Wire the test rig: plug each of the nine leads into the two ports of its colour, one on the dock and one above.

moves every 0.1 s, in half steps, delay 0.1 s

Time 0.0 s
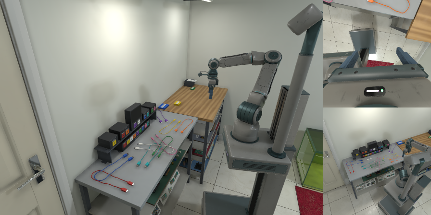C525 R585632587500600501518500598110e669562561

hold
B502500505
B506500517
B511500534
R496500500 B517501550
R496500498 B521501561
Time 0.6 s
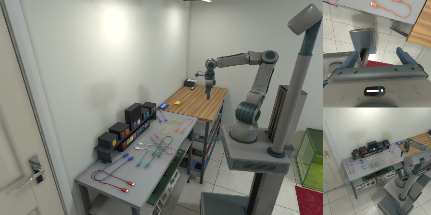C525 R575632582500600500509500600110e660562564

B524501568
B524502570
B524502570
B522502564
B519501553
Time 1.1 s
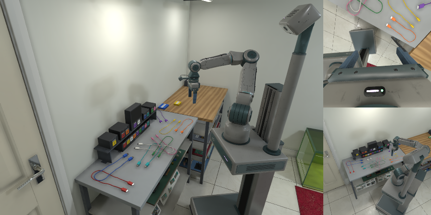C525 R544632564500600500484500599110e631562569

B514501540
B509500525
B504500509
R504500502 B501500493
B500500478
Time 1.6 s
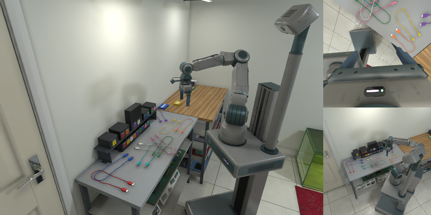C525 R536632557500600500476499597110e622562568

B501500464
R499500502 B503500452
B504500442
B504500434
B504500428
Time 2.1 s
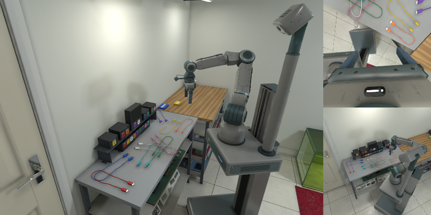C525 R545632571500600500494500600110e632562566

B504500424
R500500500 B504500423
B504500424
B504500429
B504500435
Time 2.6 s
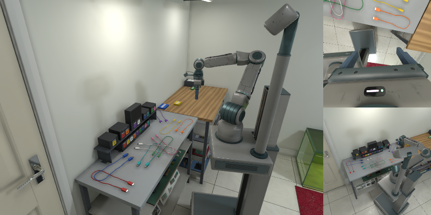C525 R564632588500600500522500598110e647562559

B504500445
B503500456
B502500469
B501500482
R498500499
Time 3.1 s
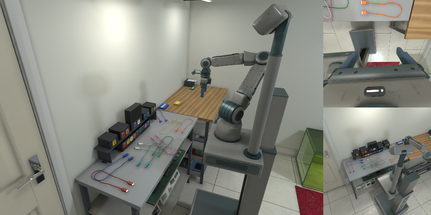C525 R576632595500600500536500593110e653562554

hold
hold
hold
hold
hold
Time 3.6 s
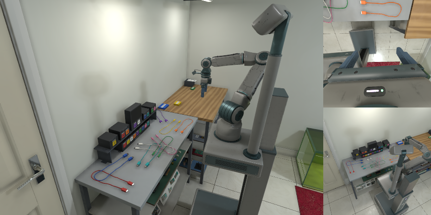C525 R576632595500600500536500593110e653562554

R500506500e500506500
R500518500e500518500
R500532500e500534500
R500546500e500542500
R500556500e499546502
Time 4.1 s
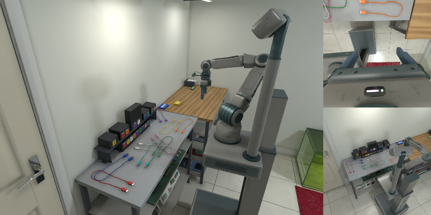C525 R576639595500600500536500593110e653569554

R500552500e499546502
R500544500e500544500
R500542500e500542500
R500540500e500542500
R500542500e500542500
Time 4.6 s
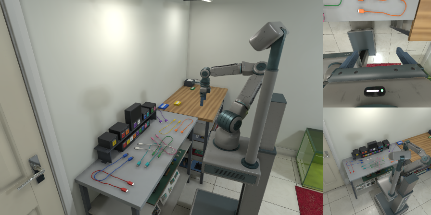C525 R576652595500600500536500593110e653580555

R500542500e500542500
R500540500e500542500
R500532500e501540498
R500520500e499532497
hold
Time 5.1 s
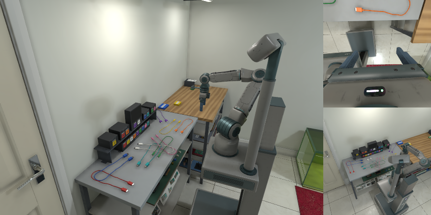C525 R576661595500600501536500593110e653591554

hold
hold
hold
hold
R478500495
R453496490499500502460
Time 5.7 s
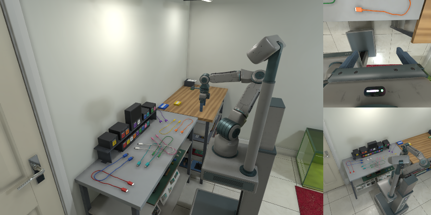C525 R575661595500600500536500593110e652591555

R430490486502502505460
R417482484505504512460e463484518
R403474481509508521460e468486512
R393470479513510530500e473486503
R389468477516510534500e472480496
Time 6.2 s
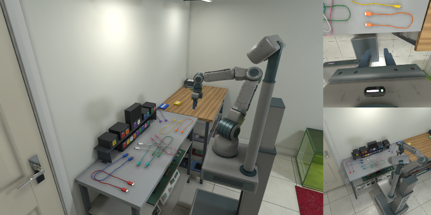C525 R554656591488599505540500592030e642586558

R387468476516512534500e466474491
R388468479516512534500
R391468478516510534500
R401474480513508526500
R416480483509506516500e443468482
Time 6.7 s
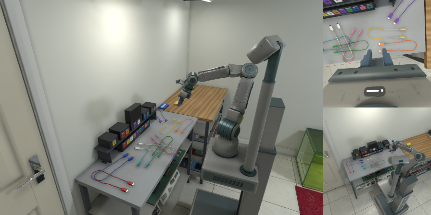C525 R524648585462590521549500587030e629577553

R435488489506502510500
R456496492
R477498496
hold
hold
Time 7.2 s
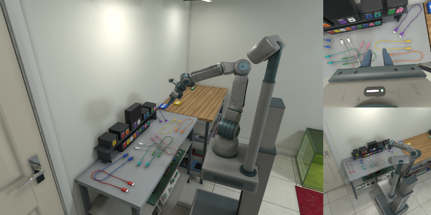C525 R511646582457587525550500586030e620573552

hold
hold
hold
R485514494
R472528489500502500495
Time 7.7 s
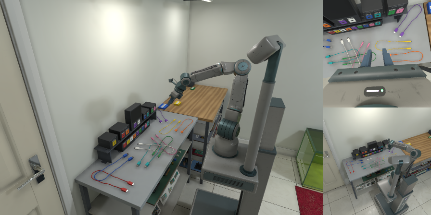C525 R510647582457586525550500586030e619573552

R463552484500508500500
R463570484500514500497e419476473
R467578486500520500500e408480472
R470576488500526500500e410490485
R470574488500530500500e415506510
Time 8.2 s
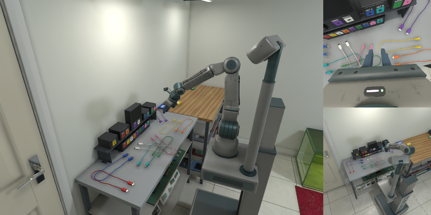C525 R501664578461587531563500578022e598568547

R468582487500534500500e417526543
R466588488500536500500e410540560
R463594484500538500500e398550560
R463598484500538500500e393562557
R468592487502530501500e412574563
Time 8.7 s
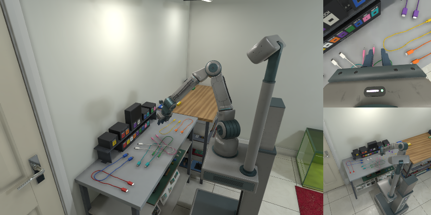C525 R492689575474587542584500554022e572580561

R478578495502520501500e439578569
R487560499e465568563
R491542504
R497522505
hold
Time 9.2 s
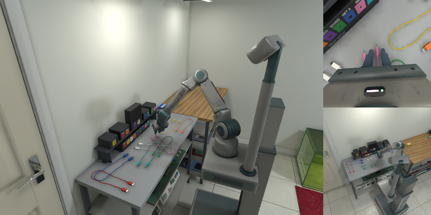C525 R488703575477587545589500546022e562594573

hold
hold
hold
R497512501
R496526503497498501500
R496532503497496501500e493534528
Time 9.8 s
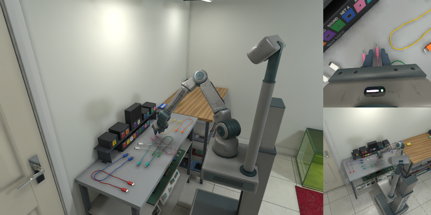C525 R487706575477587544589500547022e561596574

R499530502e499540536
R500524500e497532526
R500516500
hold
R500506500
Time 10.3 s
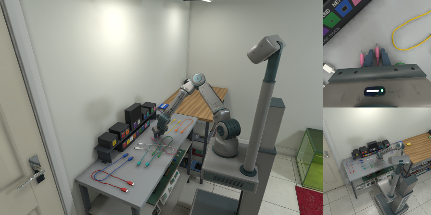C525 R487711575476587543588501548022e561602580

R500506500500500500478
hold
R500506500
hold
hold
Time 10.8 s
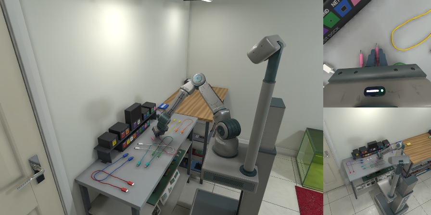C525 R488711575476587544588500547010e561602580

hold
Re496498495
Re490484481
Re484476471
R498496499e491472467
R498472499e508466473
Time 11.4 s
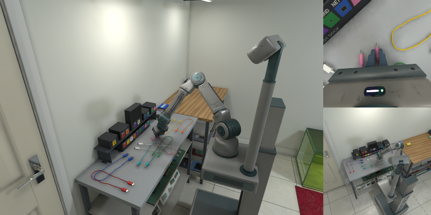C525 R487711575476587543588501548010e559598574

R499438497e525454471
R501410489e540440460
R502392476498500499500
R503380461497500496500
R504374452494500494500
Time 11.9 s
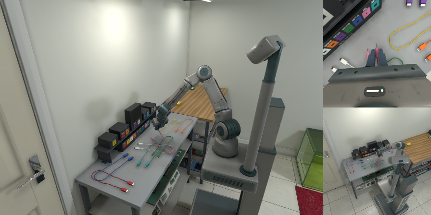C525 R488686570476587542588501548010e569582563

R502372446486498492500
R502370446479496488500
R504370452477496487500
R503368454479496488500
R502366455483494489500
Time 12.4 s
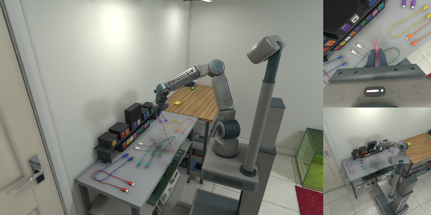C525 R488651557483595527586501550010e582573554

R502366460489494491500
R501366464493494496500e506490481
R501364469500492500500e506486473
R501362473511492506500e511480456
R501362478524492515500e523474442
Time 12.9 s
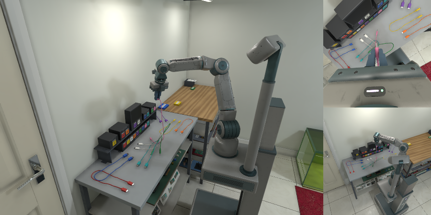C525 R489615547483596524583501556010e585569546

R502366485537492525500e538472436
R500374491543494530500e542478445
R497388496542494532500e539488467
R497400501536494529500e530494487
R498408504532494525500e521498495
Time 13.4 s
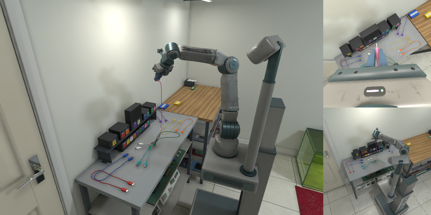C525 R489583544458575552579501562010e595564535

R497410501527496522500e512498495
R495412497520496518500e504496489
R491414495514494512500e495494477
R487416491510494508500e485492462
R479426484506496506500e476490444
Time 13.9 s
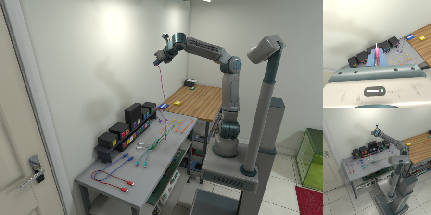C525 R487559543446559561575501566010e595563530

R467448473504496502500e473490421
R460466464502496501500e471492383
R454480454501496503500e467502354
R446492445501494503500e454514365
R435510448502494501500e440520403
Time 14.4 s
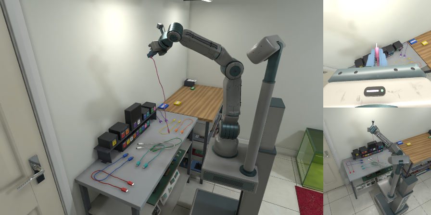C525 R477550533443556560573501569010e585563499

R432520449500494500500
R437522445499494502500
R439524441499494502500
R440528444500494500500
R441530445500494500500
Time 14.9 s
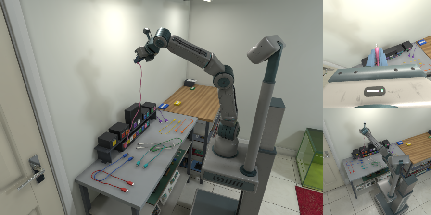C525 R459557518440556557569501572010e570569485

R445532442500494500500
R447534439500494500500
R448534441500492500500
R447536443500492500500
R446538445499494502500
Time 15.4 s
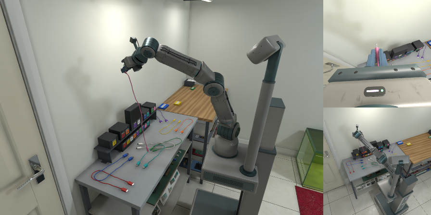C525 R444566502437556553564500577010e557577479

R445542447499494502500
R451550457500494500500
R457560470500494500500
R477570496498494499500
R502582526498494499500e551476487
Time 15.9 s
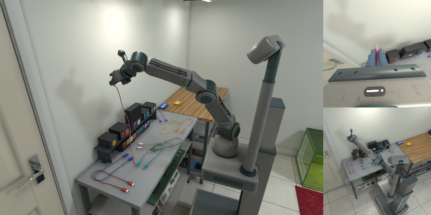C525 R432581493434557550560500580010e552582474

R523592554496492495500e564464499
R529602567493492492500e558462519
R534604578492492486500e547460540
R546598587489492483500e539462554
R557590591487492479500
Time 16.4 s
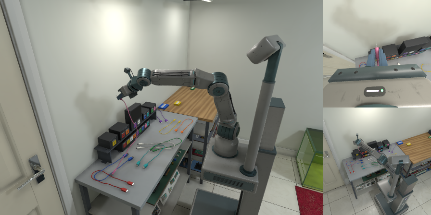C525 R440608511436565541554501584010e566572480

R562584594484490475500
R566580596483490472500
R567576599484492471500
R567572599487494474500
R565572598489494478500
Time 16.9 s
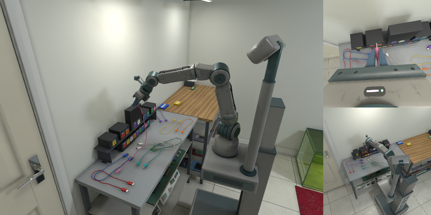C525 R457629537451583526548501588010e570566499

R566572600491494484500
R563574601493494487500
R559576599496496491500
R556580597
R551586594502498501500e474508531
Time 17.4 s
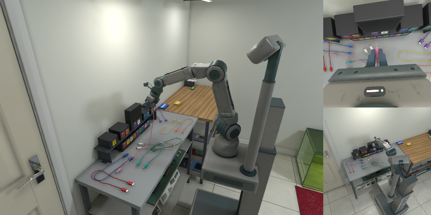C525 R474650564459589519544501590010e568566509

R544592593502498505500e468512537
R533600589503498506500
R522608583
R510614577504500502500
R498618570
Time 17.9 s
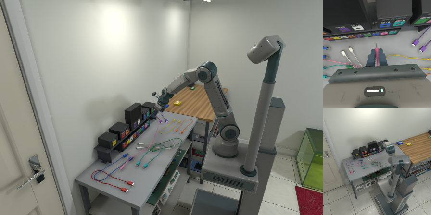C525 R482678586456587521543501590010e556572524

R481608558
R463592539
R456570521
R463552514
R477530508
